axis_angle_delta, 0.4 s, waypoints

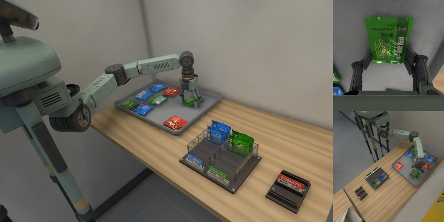R 808 -78 839, 0 0 -100, 15 -99 0, 80. Base. Camera 41 -764 1438, 55 65 -53, 70 -70 -12

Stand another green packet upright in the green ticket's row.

position: 0.0 0.0 0.0; gripper: 5.7
base: 0.0 0.0 0.0
